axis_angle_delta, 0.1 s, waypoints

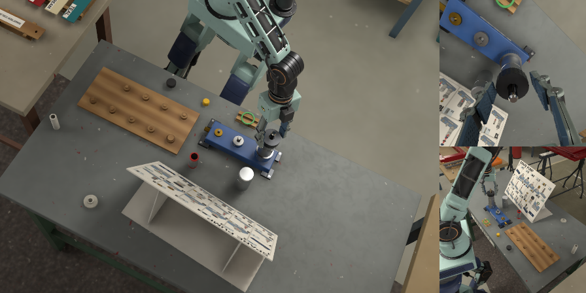R 295 389 170, 8 18 -98, -93 38 -1, 63. Base. Camera 978 559 1495, -38 -18 -91, -64 75 12

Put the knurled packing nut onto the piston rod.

position: 0.1 0.0 0.0; rotation: -0.13 0.02 0.99 19.2; gripper: 6.4
base: 0.0 -0.1 0.0
